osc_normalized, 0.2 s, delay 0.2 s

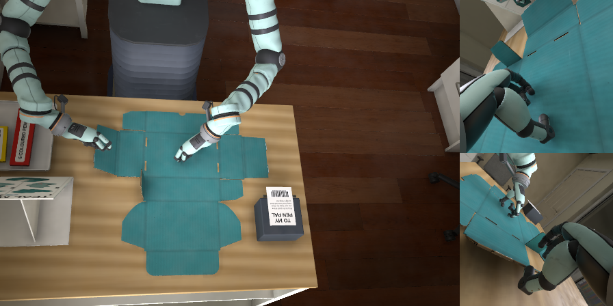R 528 -166 53, 19 42 -89, 37 80 46, 24, tips 14 15 90, 13 66 91, 5 37 62. L 523 87 0, 1 -1 -100, -56 83 -1, 25, tips 13 -13 90, 13 -65 91, 5 -37 62. Base. Camera 1066 -64 1221, -40 21 -89, 7 98 19

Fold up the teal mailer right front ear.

[0.001, 0.062, 0.040, -0.030, 0.021, 0.005, 0.39, -0.005, -0.005, 0.006, 0.000, 0.000, 0.000, 0.000, 0.000, 0.000, 0.000, 0.000, 0.000, 0.000, 0.000, 0.000, 0.18, -0.001, 0.007, 0.006, 0.000, -0.006, 0.002, 0.000, 0.000, 0.000, 0.000, 0.000, 0.000]
